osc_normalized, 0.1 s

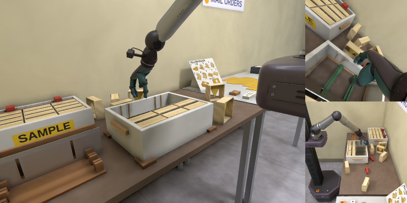R 635 79 941, -12 2 -99, 99 7 -12, 53, tips 15 12 125, 24 79 126, 6 81 125, -10 40 66, -22 39 60. Base. Camera 19 496 1145, 75 -59 -31, -63 -78 -5

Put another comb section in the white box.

[0.144, 0.040, -0.018, 0.004, -0.063, -0.011, 0.01, 0.000, 0.000, 0.000, 0.000, 0.000, 0.000, 0.000, -0.007, 0.000, 0.000, 0.000, 0.000, 0.000, 0.000, 0.000, 0.000, 0.000, 0.000]
